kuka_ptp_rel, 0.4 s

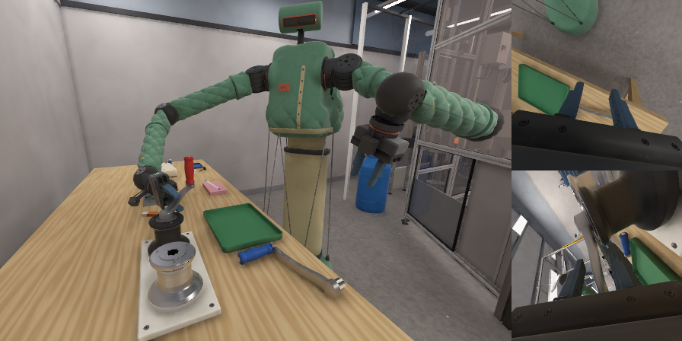R joints 64 40 -95 80 3 35 -19, 865 -71 133, 22 96 -15, -23 -10 -97, 38. L joints 38 59 -38 105 88 -103 6, 672 409 233, -23 -25 -94, 46 82 -33, 42. Torso joints 825. Camera 1308 456 394, -84 -49 -25, -50 87 0

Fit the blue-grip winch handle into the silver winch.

R: PTP_REL {A1 -0.06, A2 0.32, A3 0.03, A4 0.14, A5 -0.01, A6 0.17, A7 -0.09}
R: GRIP(41.7)
L: PTP_REL {A1 9.03, A2 -2.70, A3 -13.19, A4 -0.53, A5 -6.30, A6 -1.94, A7 -8.00}
SET_torso({t1 1.4})
